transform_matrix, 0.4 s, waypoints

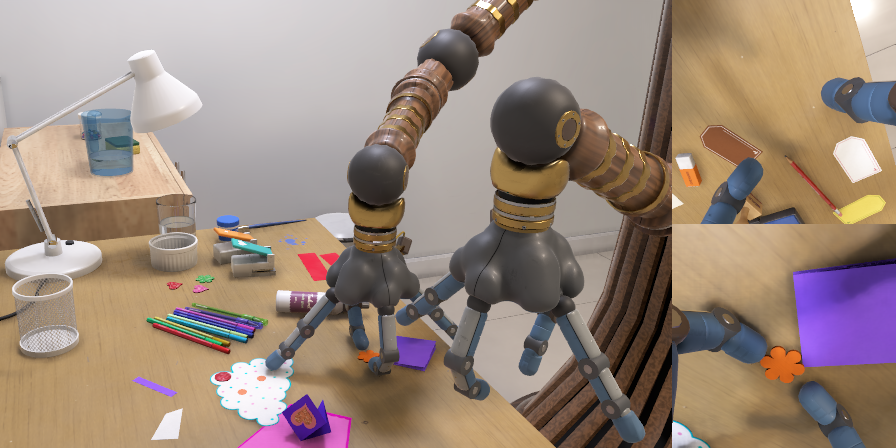R 704 132 0, 0 0 -100, 9 100 0, 41, tips 0 -31 163, 146 0 157, 0 30 163, -143 0 160. L 676 411 130, 0 -1 -100, -94 -35 1, 70, tips 0 51 179, 144 0 160, 0 -38 170, -144 0 159. Camera 1096 955 547, -35 -87 -35, -93 37 3
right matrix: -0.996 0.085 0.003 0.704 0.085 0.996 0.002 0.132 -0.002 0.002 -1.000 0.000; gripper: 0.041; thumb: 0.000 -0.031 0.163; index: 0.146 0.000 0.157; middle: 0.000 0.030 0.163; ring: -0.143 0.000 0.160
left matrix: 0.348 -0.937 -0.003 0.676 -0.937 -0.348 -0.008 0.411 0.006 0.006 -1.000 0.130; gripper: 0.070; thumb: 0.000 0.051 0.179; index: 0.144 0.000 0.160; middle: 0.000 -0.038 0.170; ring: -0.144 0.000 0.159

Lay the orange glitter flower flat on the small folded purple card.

right matrix: -0.996 0.086 0.003 0.704 0.086 0.996 0.002 0.131 -0.003 0.002 -1.000 -0.001; gripper: 0.032; thumb: 0.000 -0.025 0.163; middle: 0.000 0.025 0.163; ring: -0.146 0.000 0.157
left matrix: 0.348 -0.937 -0.003 0.676 -0.937 -0.348 -0.007 0.411 0.006 0.005 -1.000 0.130; gripper: 0.045; thumb: 0.000 0.031 0.163; index: 0.146 0.000 0.158; middle: 0.000 -0.031 0.163; ring: -0.146 0.000 0.158
